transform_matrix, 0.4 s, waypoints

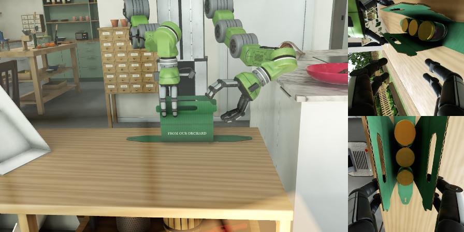R 629 26 113, 0 0 -100, 100 3 0, 79, tips 19 -47 146, 18 48 147, -18 47 147, -18 -48 146. L 700 191 141, 22 -82 -53, -14 51 -85, 80, tips 19 48 147, 18 -48 147, -18 -48 147, -18 48 147. Base. Camera 1745 180 419, -95 -12 -28, -12 99 -4
right matrix: -0.031 1.000 0.000 0.629 1.000 0.031 0.004 0.026 0.004 0.000 -1.000 0.113; gripper: 0.079; thumb: 0.019 -0.047 0.146; index: 0.018 0.048 0.147; middle: -0.018 0.047 0.147; ring: -0.018 -0.048 0.146
left matrix: -0.966 -0.138 0.216 0.700 -0.257 0.508 -0.822 0.191 0.004 -0.850 -0.526 0.141; gripper: 0.080; thumb: 0.019 0.048 0.147; index: 0.018 -0.048 0.147; middle: -0.018 -0.048 0.147; ring: -0.018 0.048 0.147
base: 0.000 0.000 0.000

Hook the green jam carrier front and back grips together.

right matrix: -0.013 1.000 -0.001 0.628 1.000 0.013 0.003 0.023 0.003 -0.001 -1.000 0.113; gripper: 0.029; thumb: 0.019 -0.021 0.143; index: 0.018 0.009 0.139; middle: -0.018 0.009 0.139; ring: -0.018 -0.008 0.138
left matrix: -0.967 -0.138 0.216 0.700 -0.256 0.508 -0.822 0.191 0.004 -0.850 -0.526 0.141; ring: -0.018 0.049 0.147
